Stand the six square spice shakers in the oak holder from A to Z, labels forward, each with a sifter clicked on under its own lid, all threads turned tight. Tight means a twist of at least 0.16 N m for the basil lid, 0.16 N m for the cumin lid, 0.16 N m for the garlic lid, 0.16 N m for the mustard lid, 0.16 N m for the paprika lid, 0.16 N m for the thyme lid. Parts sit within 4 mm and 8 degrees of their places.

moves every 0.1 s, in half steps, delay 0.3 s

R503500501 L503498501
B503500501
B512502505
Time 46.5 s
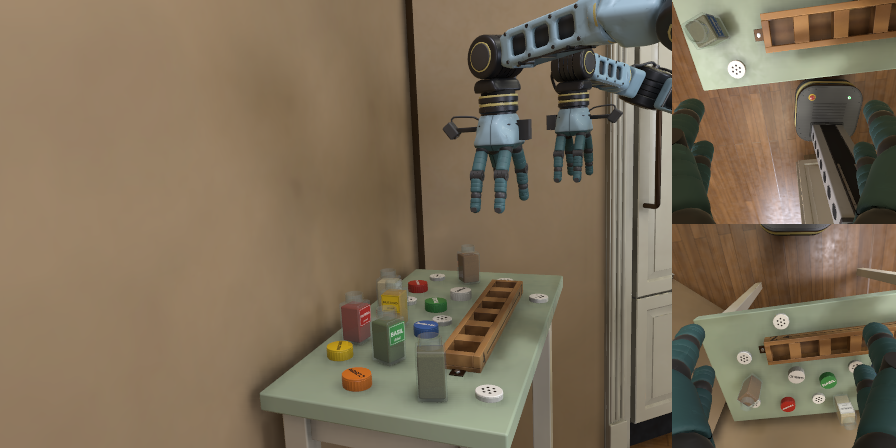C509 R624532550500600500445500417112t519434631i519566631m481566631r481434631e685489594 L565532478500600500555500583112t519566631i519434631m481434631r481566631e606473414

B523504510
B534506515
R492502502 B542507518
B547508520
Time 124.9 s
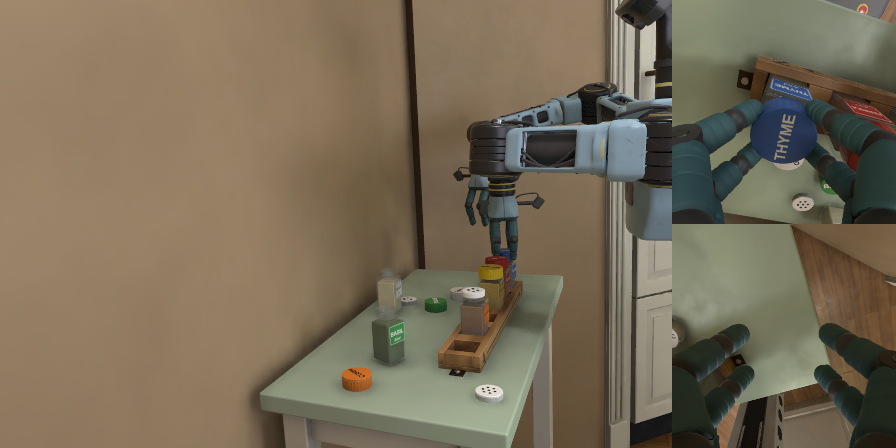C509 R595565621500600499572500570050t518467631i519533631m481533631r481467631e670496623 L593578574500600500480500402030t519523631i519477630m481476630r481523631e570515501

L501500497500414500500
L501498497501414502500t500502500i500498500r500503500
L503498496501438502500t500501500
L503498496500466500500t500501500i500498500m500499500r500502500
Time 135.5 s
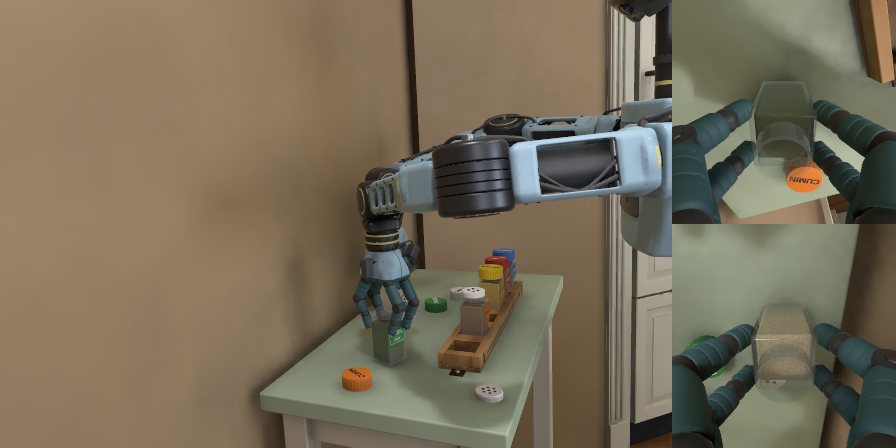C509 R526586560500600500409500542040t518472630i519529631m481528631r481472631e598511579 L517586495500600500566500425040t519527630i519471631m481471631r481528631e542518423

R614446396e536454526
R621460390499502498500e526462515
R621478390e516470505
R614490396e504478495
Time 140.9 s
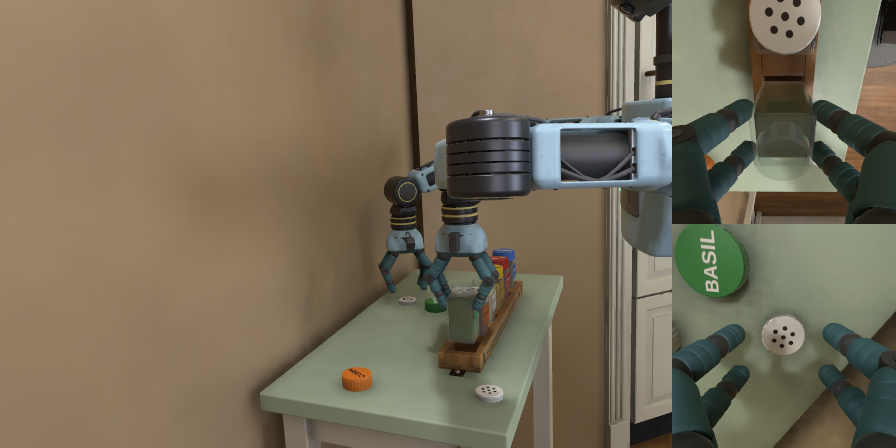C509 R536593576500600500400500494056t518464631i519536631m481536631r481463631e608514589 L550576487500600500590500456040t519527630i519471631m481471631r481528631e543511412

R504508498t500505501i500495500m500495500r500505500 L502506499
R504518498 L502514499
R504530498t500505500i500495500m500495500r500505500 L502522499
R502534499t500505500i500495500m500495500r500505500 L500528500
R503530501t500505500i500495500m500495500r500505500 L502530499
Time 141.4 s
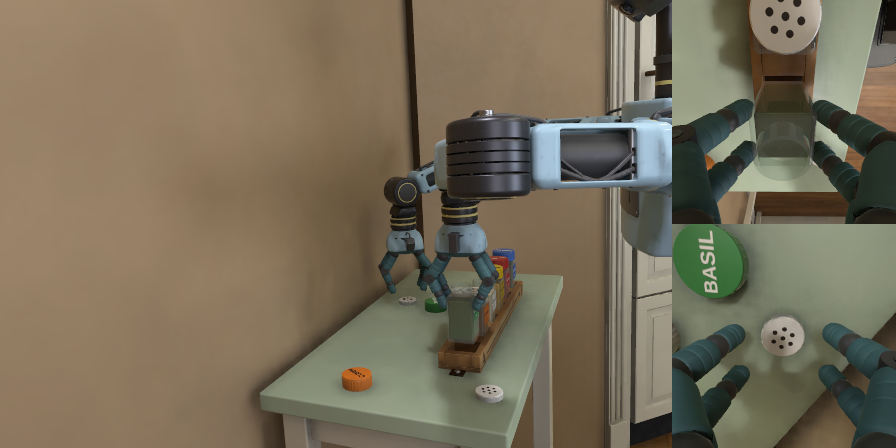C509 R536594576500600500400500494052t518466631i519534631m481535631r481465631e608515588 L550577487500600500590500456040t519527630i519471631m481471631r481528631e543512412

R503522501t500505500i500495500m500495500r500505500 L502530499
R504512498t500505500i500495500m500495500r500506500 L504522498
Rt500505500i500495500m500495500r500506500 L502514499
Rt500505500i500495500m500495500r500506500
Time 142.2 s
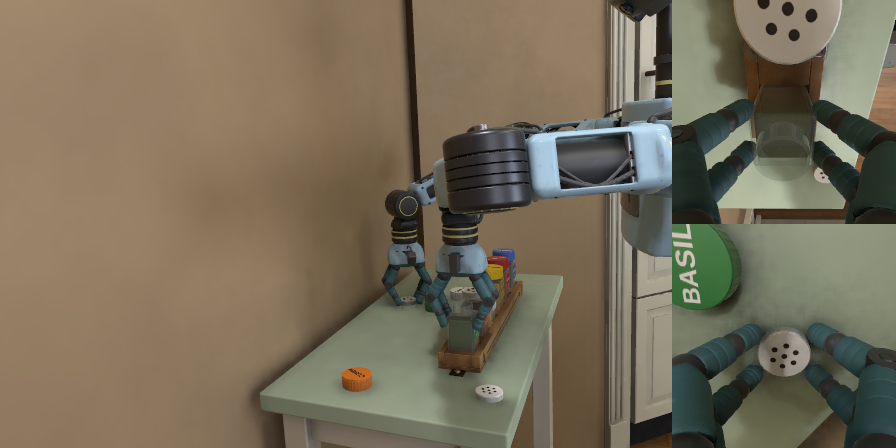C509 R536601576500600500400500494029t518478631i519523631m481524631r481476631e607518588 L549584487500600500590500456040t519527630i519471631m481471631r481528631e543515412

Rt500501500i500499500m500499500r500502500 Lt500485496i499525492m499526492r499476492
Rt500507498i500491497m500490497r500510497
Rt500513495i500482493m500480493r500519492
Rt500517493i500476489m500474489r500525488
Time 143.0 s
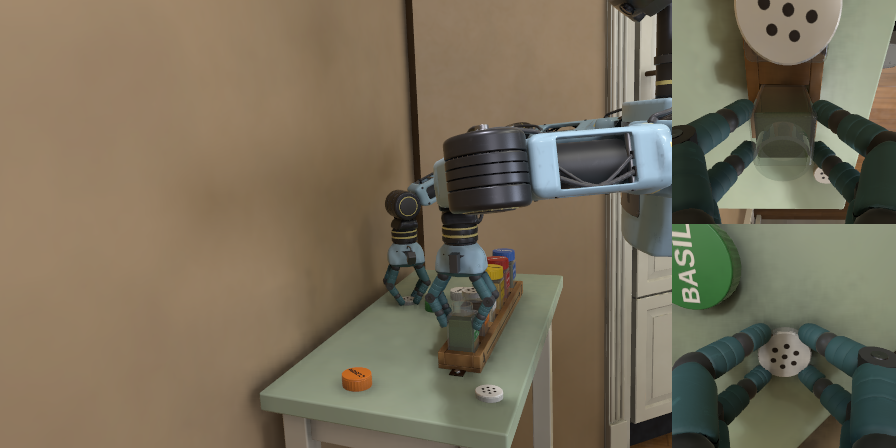C509 R536601576500600500400500494018t519484630i519518630m481519631r481483630e607518588 L549584487500600500590500456040t519527630i519471631m481471631r481528631e543515412

Rt499510496i500482492m500482492r500519491
Li499524492m499524492r499477492
R503504501 L500500500t500493498i500512497m500512497r500489497
R503500501 L502502499t500501500i500499500m500499500r500501500
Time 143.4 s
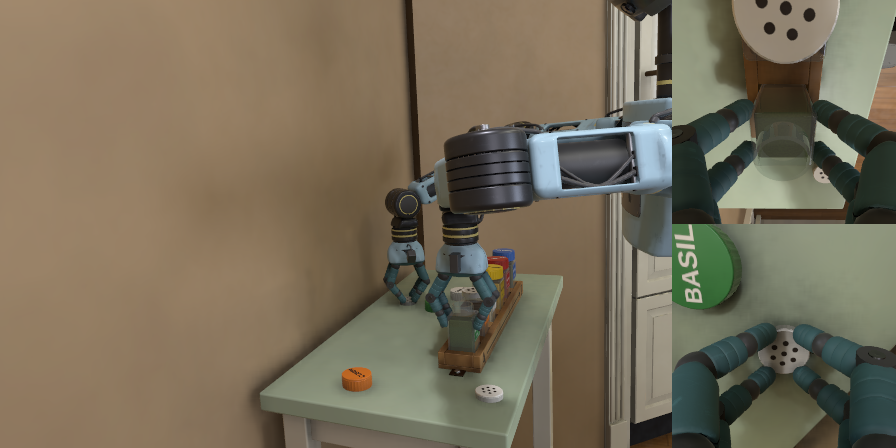C509 R536600576500600500400500494011t520488629i519514629m481515629r481485629e607518588 L550584487500600500590500456040t519527630i519471631m481471631r481528631e543515413

R505484497 L502496499t500502500i500498500m500498500r500502500
R507464492 L502484499t500504500i500496500m500496500r500504500
R518442470 L502460499t500507500i500494500m500493500r500507500
R535430443 L504430498t500507500i500494500r500507500
R553424413 L503422489i500497500m500496500r500505500
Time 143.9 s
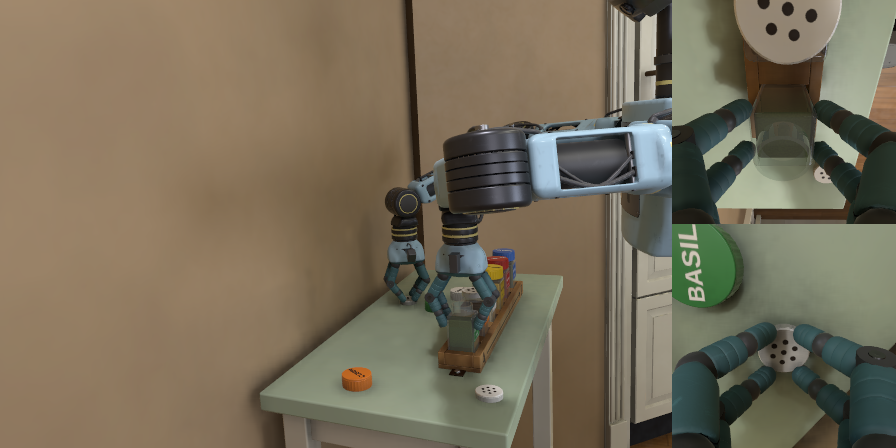C509 R536598575500600500400500494012t520487629i519515629m481514629r481486629e608516588 L549584487500600500590500456045t519530630i519468631m481469631r481530631e543515412

R564422391e518452508 L503434476t500502500m500499500r500502500
R569424379e513452502 L503458451
R572424376e504454495 L504482423
R574428375e496460488 L506504401
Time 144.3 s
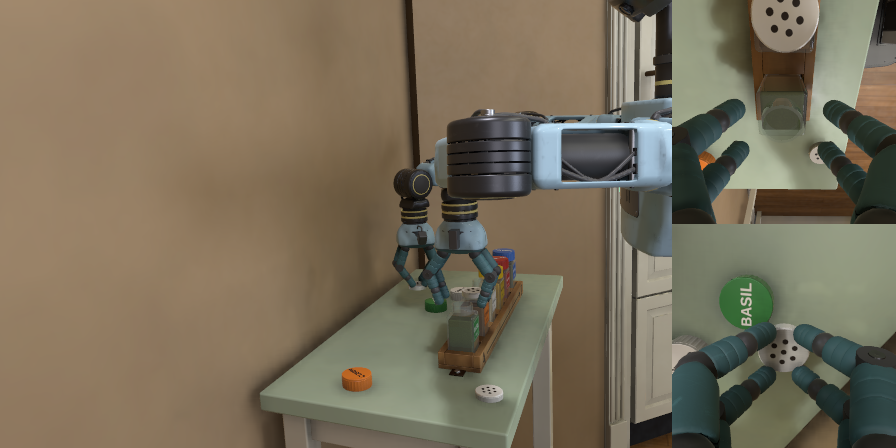C509 R544585562499600500400499494012t520487629i519515629m481514629r481486629e612509591 L550572486500600500590500456056t519536630i519464631m481464631r481536631e544510410

R574436375e488462482 L509522389
R571452378e477470474 L508548392
R567470387e471476470 L507578399
R553490413e472486472 L506596422
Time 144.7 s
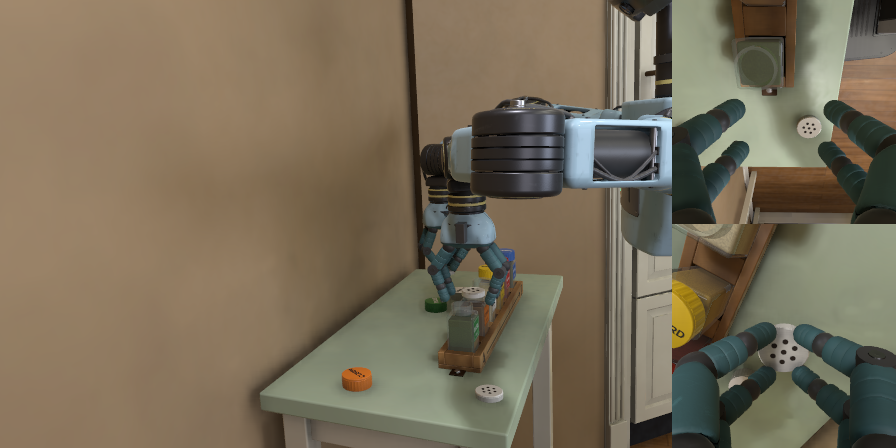C509 R556572540499600501400499494012t520487629i519515629m481514629r481486629e612501590 L550571470500600501590501456056t519536630i519464631m481464631r481536631e549510394

R535504443 L505598450
R519510472 L506580477
L503552494
L504526500
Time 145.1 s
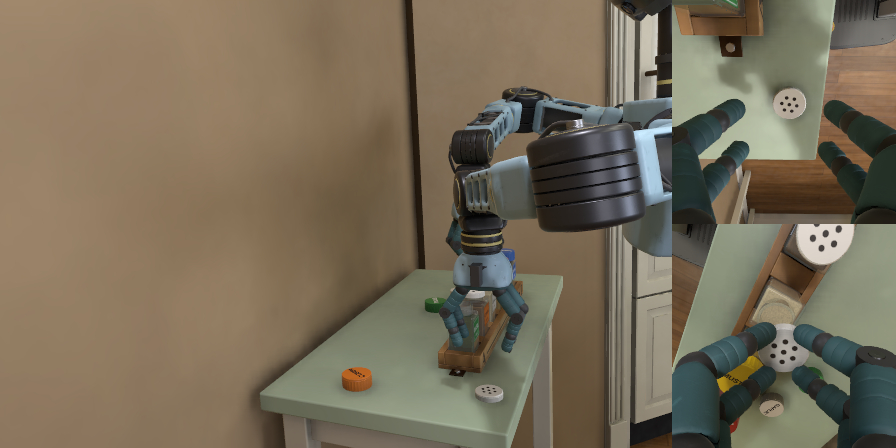C509 R566569523499600501400499494012t520487629i519515629m481514629r481486629e608497585 L551586455500600500590500456056t519536630i519464631m481464631r481536631e558517380

R504500500 L503510501
hold
hold
hold
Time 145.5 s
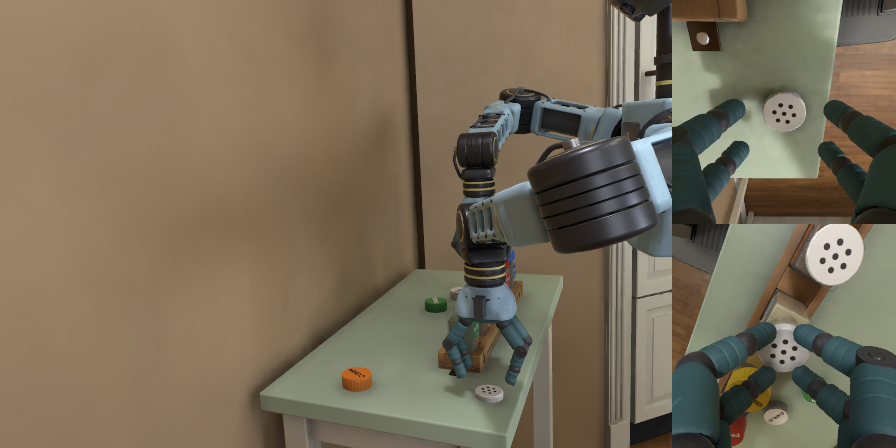C509 R567570522500600500400500494012t520487629i519515629m481514629r481486629e607498585 L551593454500600500590500455056t519536630i519464631m481464631r481536631e558519380

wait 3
L501496502
hold
R501500502
hold
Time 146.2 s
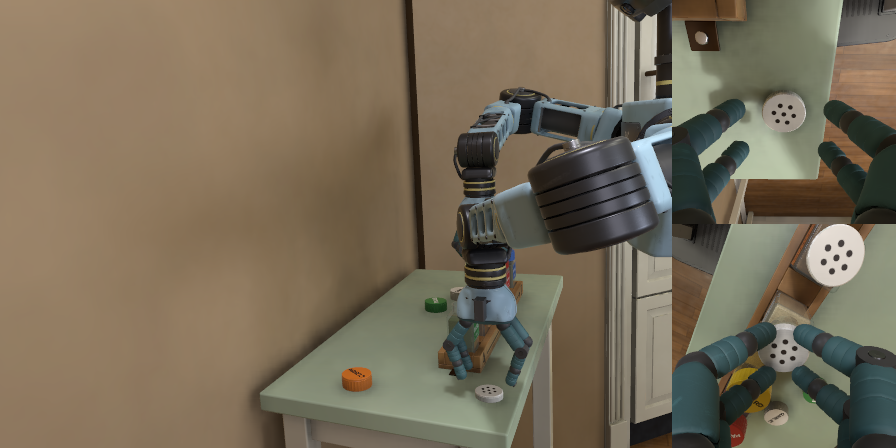C509 R567570522500600500400500494012t520487629i519515629m481514629r481486629e607498585 L551593454500600500590500456056t519536630i519464631m481464631r481536631e558519380

hold
hold
R503504501 L504510500t500495500i500505500m500505500r500495500
R503510501 L504520500
R503516501 L504532498i500505500r500495500
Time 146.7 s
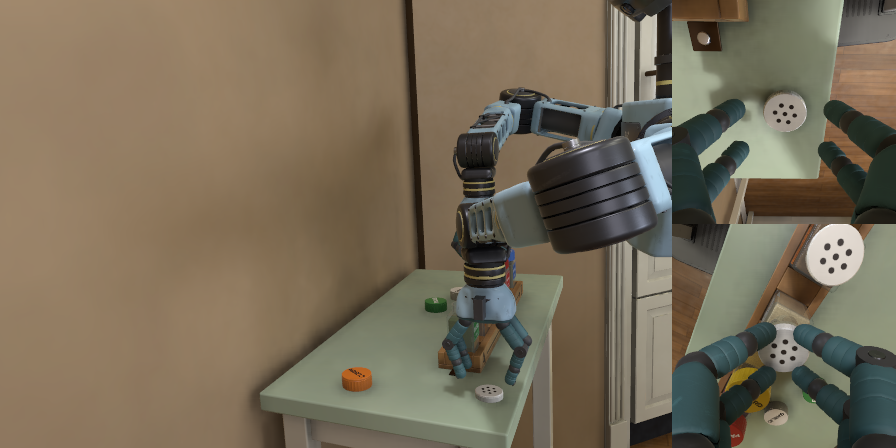C509 R567570522500600500400500494012t520487629i519515629m481514629r481486629e607498585 L551593454500600500590500456056t519536630i519464631m481464631r481536631e558519381

R503518501 L502536499t500495500i500505500m500505500r500495500
R503518501 L504532498i500505500m500505500r500495500
R503518501 L503524501t500496500i500505500r500495500
R503518501 L503514501t500496500i500505500m500505500r500495500
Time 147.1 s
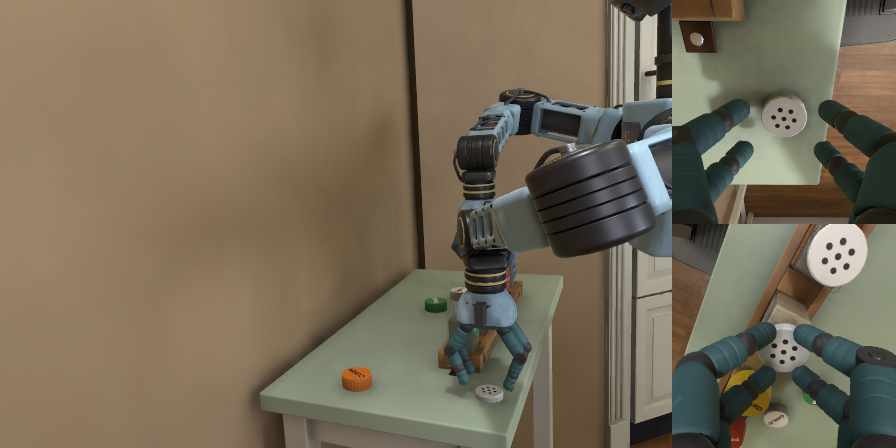C509 R567572522500600500400500494012t520487629i519515629m481514629r481486629e607499585 L551597454500600500590500456047t519532631i519468631m481468631r481532631e558521381

R503520501 Lt500496500i500505500m500505500r500495500
R503520501 Lt500496500i500505500r500495500
R503524501 Lt500496500i500505500m500505500r500495500
R503526501 Lt500496500i500505500m500504500r500495500
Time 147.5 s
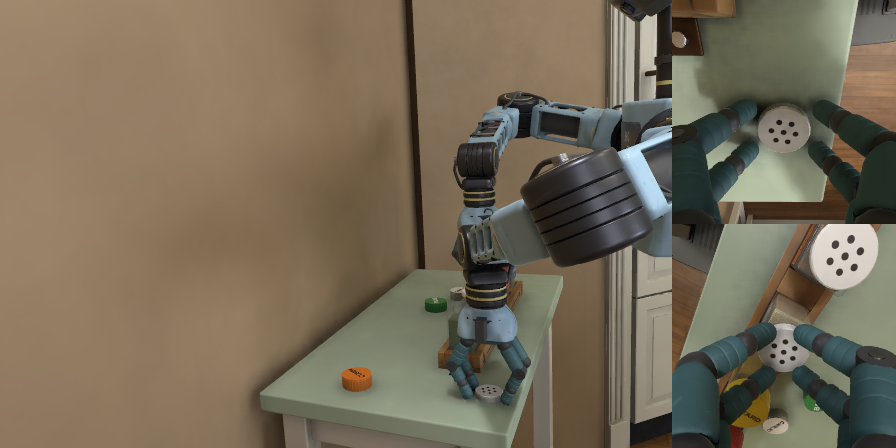C509 R567575522500600500400500494012t520487629i519515629m481514629r481486629e606500585 L551601454500600500590500456038t519527631i519473631m481473631r481527631e557522382

R503524501 Lt500496500i500505500m500504500r500495500
R503512501 Lt500496500i500505500m500504500r500495500
R503502501 Lt500496500i500505500m500504500r500495500
R503500501 Lt500501500i500505500m500499500r500495500
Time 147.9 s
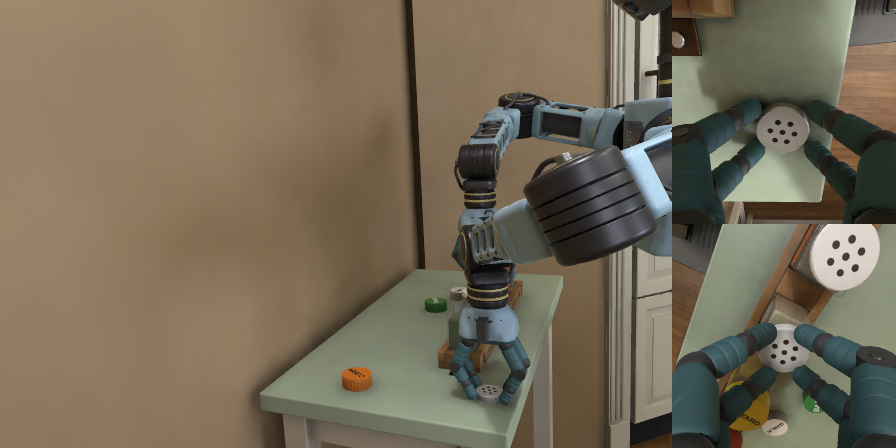C509 R567575522499600500400499494012t520488629i519515629m481514629r481486629e606501585 L552601454500600500590500456029t519522631i519476631m481478631r481524631e557522382

Li500505500r500495500
Lt500497499i500505499m500505499r500496499
Lt500490497i500514495m500515495r500487495
R503500501 Lt500484495i500523491m500524491r500478491
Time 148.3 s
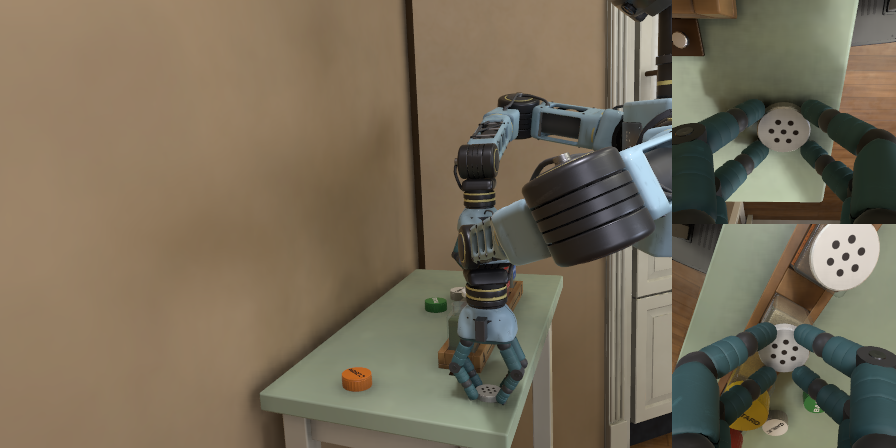C509 R567575522500600500400500494012t520487629i519515629m481514629r481486629e606501585 L551601454500600500590500456026t519521631i519479631m481479631r481521631e557522382

Rr500518492 L504502498t500484495i500524490m500524490r500477490
Rt499503498i500490496m500491496r500509496 L504492500
R503498501500498500500t499488502i500507501m500508501r500492501 L503480501t499487495
R503488501500492500500t499478502i500519502m500520502r500480502 L503446505i500523490m500521491r500480491
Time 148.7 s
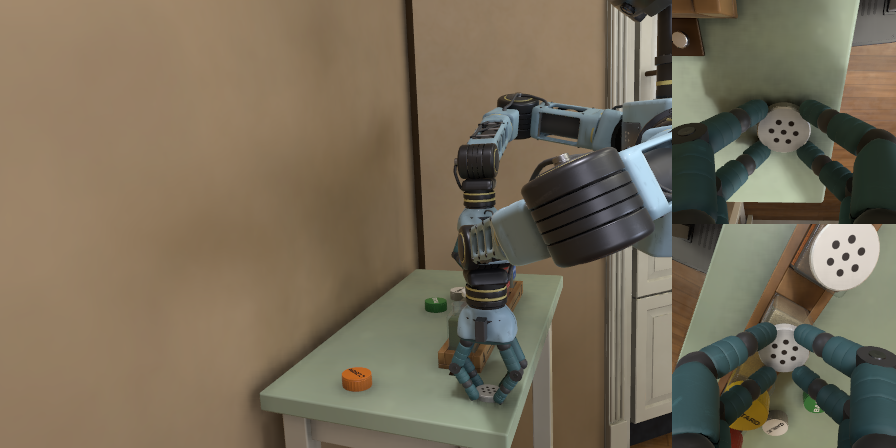C509 R567575522500600500400500494012t520487629i519515629m481514629r481486629e606501585 L551601454500600500590500456020t519518630i519481630m481482630r481517630e557522382

R500474504500478500500t499476502i500523502m500523502r500477502 L500416513i500518492e496468505
R496462518500448500500t499485500i500518501r500483501 L501384540e478456523
R489456535500416500500t499495500i500508500m500508500e513492507 L498372569e459450556
R476466558500390500500e528500523 L497380601e443452589
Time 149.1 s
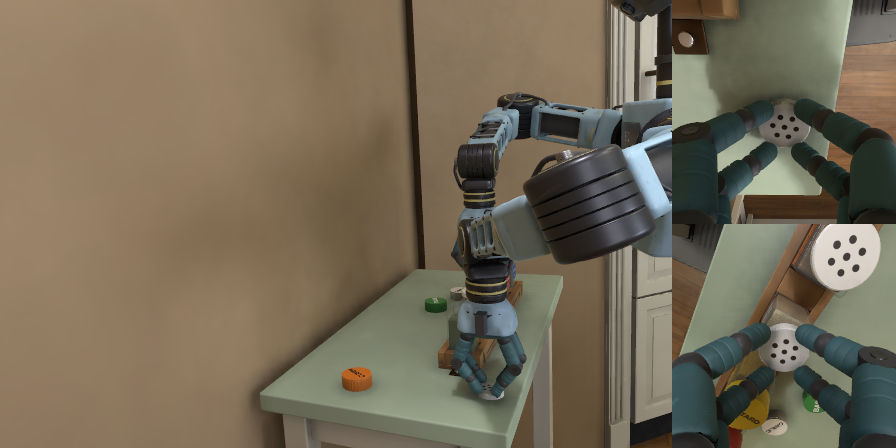C509 R567574522500600500400500491034t519474631i519523631m481523631r481477630e607500585 L551595454500600500590500456013t520515629i519485629m481487629r481514629e558519381

R467486579500376500500e533514528 L496398620e439456612
R463510592500370500500e532526530 L497432622e449468620
R462532595500366500500e526534527 L498466612e461480609
R462562595501366502500e518542522 L499498580
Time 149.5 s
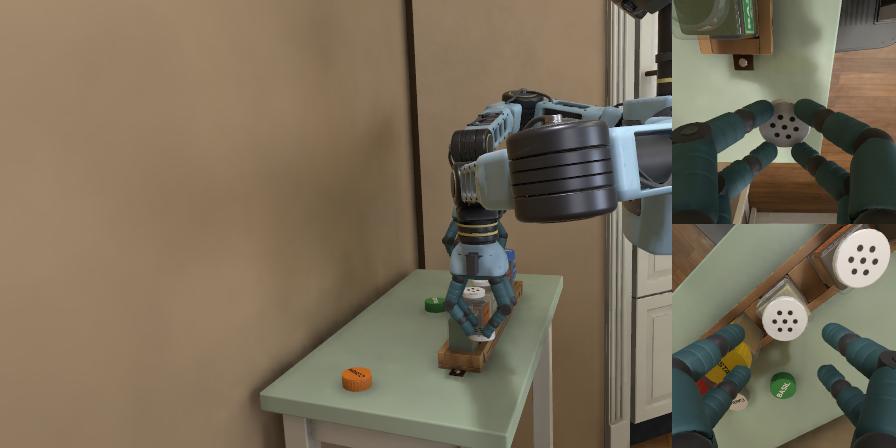C509 R564567529500600500419500441055t518464631i519535631m481535631r481464631e611500589 L550574467500600500590500456013t520515629i519485629m481487629r481514629e549511394

R461588593501368502500e510546515 L500514547
R463600588501374502500 L501514520
R467596579503386501500 L501508506
R478572557503418501500
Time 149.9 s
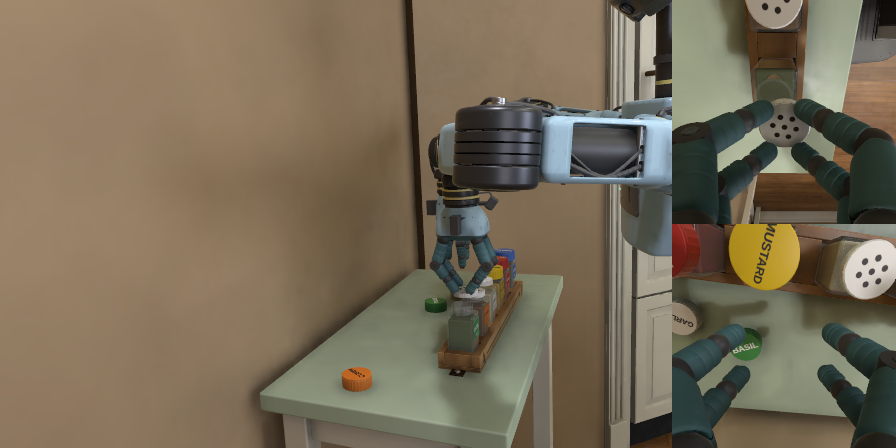C509 R556575546500600499489499401055t518464631i519535631m481535631r481464631e616507593 L550569486500600499590499456013t520515629i519485629m481487629r481514629e544509410

R488544533502450504500
R496520514502476504500
hold
hold
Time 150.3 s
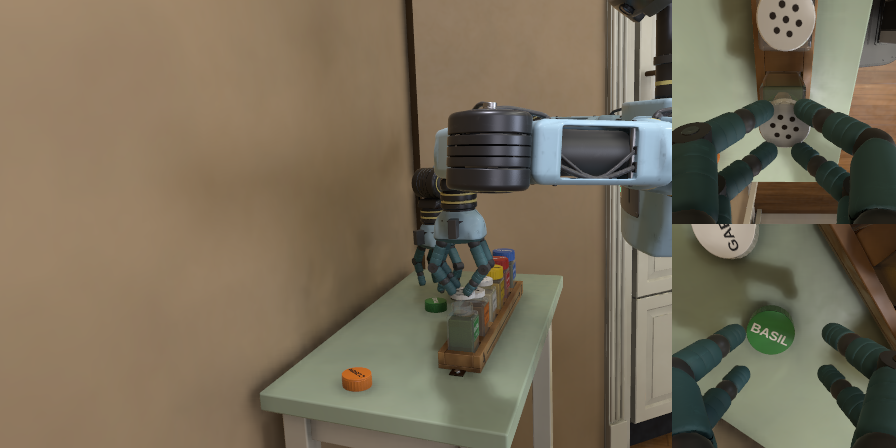C509 R551590560501600499550499413055t518464631i519535631m481535631r481464631e615514594 L549570487500600500590500456013t520515629i519485629m481487629r481514629e543509411

hold
hold
hold
R501498497
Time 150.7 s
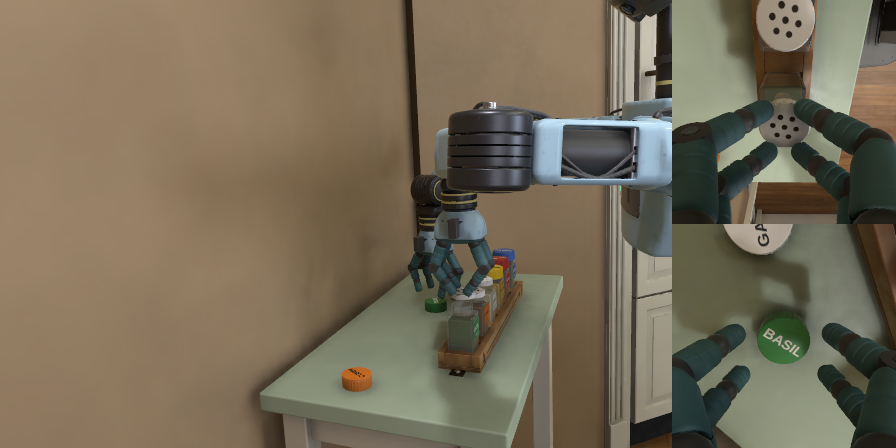C509 R550592561500600500556500417055t518464631i519535631m481535631r481464631e615514594 L550570487500600500590500456013t520515629i519485629m481487629r481514629e543509411

L503500496
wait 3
R501510497t500505500i500495500m500495500r500505500 L499504498
R501520497 L497508499
R499532498t500505500i500495500m500495500 L497514499
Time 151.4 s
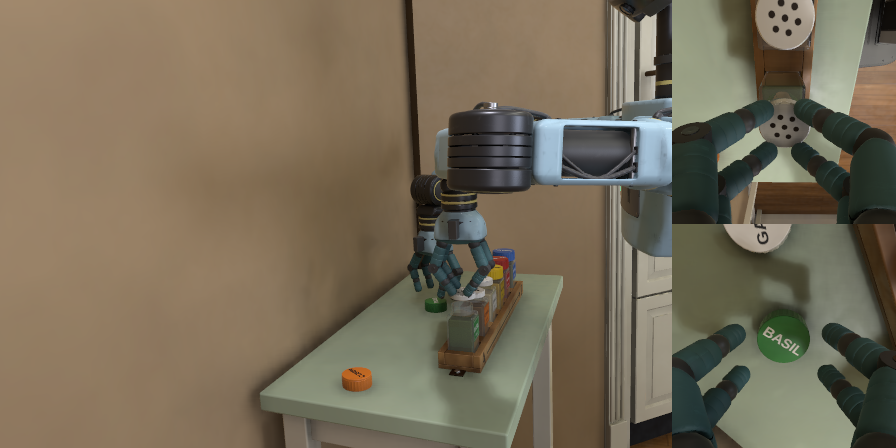C509 R550592560500600500556500417055t518464631i519535631m481535631r481464631e615514594 L550570487500600500590500456013t520515629i519485629m481487629r481514629e543509411

R500536500t500505500i500495500m500495500r500505500 L499516498
R502532499t500505500i500495500m500495500r500505500 L501516497
R502524499t500505500i500495500m500495500 L502516499
Rt500505500i500495500m500495500r500505500 L502518499
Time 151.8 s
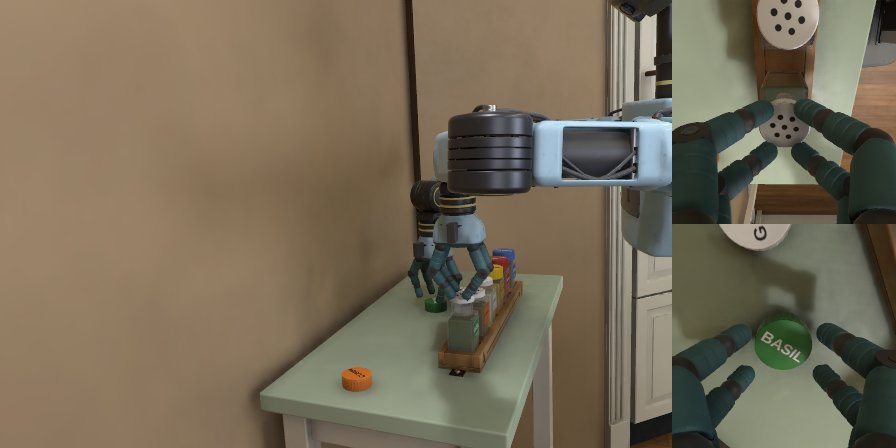C509 R550597560500600500556500417045t518470631i519531631m481531631r481469631e614516593 L549573487500600500590500456013t520515629i519485629m481487629r481514629e543510411

R502504499t500505500i500495500m500495500r500505500 L502520499
Rt500501500i500495500m500495500 L502520499
Ri500499500m500500499r500505500 L502524499
Rt500505499i500494498m500494498r500505499 L502526499
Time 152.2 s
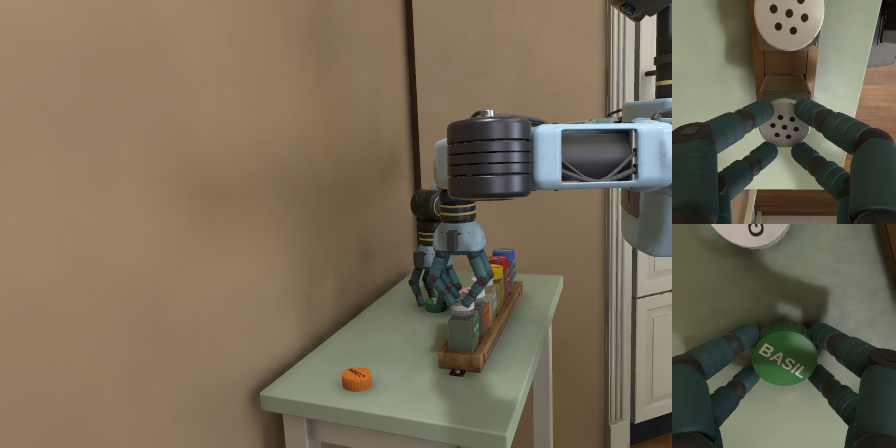C509 R550600560500600500556500417035t518475631i519526631m481526631r481474631e614518593 L549575487500600500590500456013t520515629i519485629m481487629r481514629e543511411

Rt500512496i500485495m500485495r500515495 L500520500
Rt500516495i500478492m500477492r500521493 L502510499
Rm500478493 L502500499
Rt500513496i500479493r500519494 L502498499
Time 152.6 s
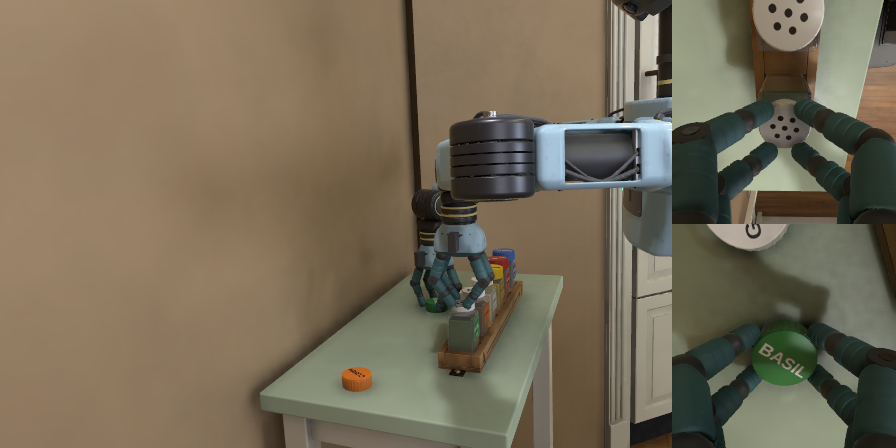C509 R550600560500600500556500417032t519476631i519524631m481525631r481476631e613518593 L549576487499600500590501456013t520515629i519485629m481487629r481514629e543512411

hold
L502498499
hold
Rt499510497i500483495m500483495r500515495
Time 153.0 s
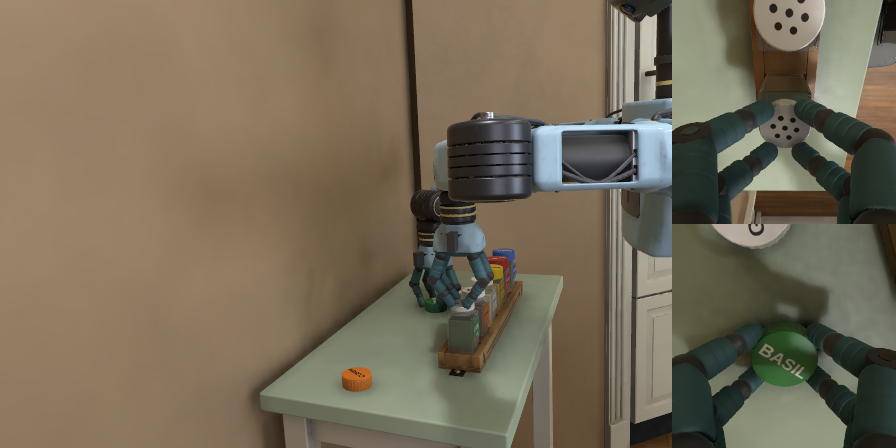C509 R550600560500600500556500417029t519478630i519523631m481523630r481477630e614518593 L549575487500600500590500456013t520515629i519485629m481487629r481514629e543512411

Lt499490496m500516492r500483492
Lt499497498i500509496m500508496r500492496
L502496499t499510502i500493501m500491501r500508501
L502490499500492500500t499520502i500481502m500478502r500520502
R503498496500498500500 L499482498500478500500t499521502i500477502m500475502r500523502
R503490489500492500500e494490497 L487474493500448500500i500483501m500482501r500518501
R501476472500480500500 L471470488500418500500t500505500m500492500r500508500
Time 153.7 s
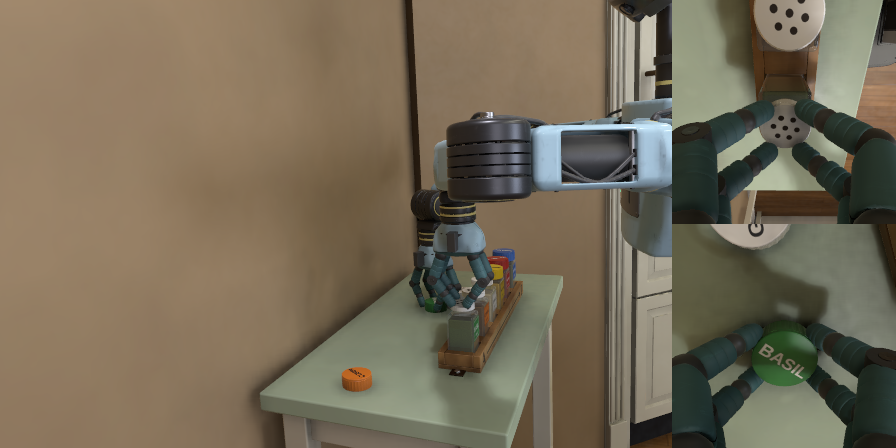C509 R550600560500600500556500417030t519478630i519523631m481524631r481477631e614518593 L549575487500600500590500456018t519518630i519484629m481486629r481516629e543512411

R500444436500450500500 L440478477500394500500t500501500
R499414396500420500500 L411492468500380500500e506494474
R500386364500396500500 L391514461500374500500e506502477
R499376346500382500500t499512496i500481493m500480493r500518494 L381532459501372502500
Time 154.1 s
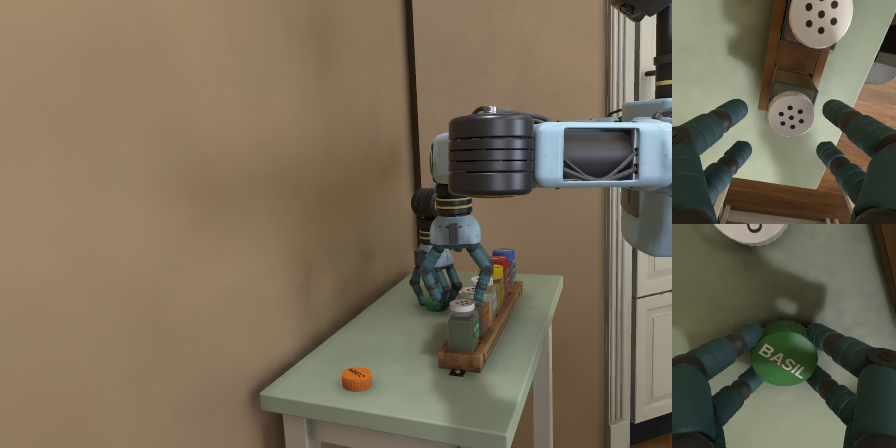C509 R550597558500600500562500422030t519478630i519523631m481524631r481477631e612515592 L545571486500600500600500490055t519536631i519465631m481465631r481536631e544510409

R502388338499376498500t499513496i501478492m501478492r501520493 L378548458499370503500
R502410338499374498500t499515495i501476491m501475491r501522491e429466413 L378558458499370503500
R503444335499372498500e427482401 L386564461499370503500
R502470338500374500500e431494392 L400566465499372503500
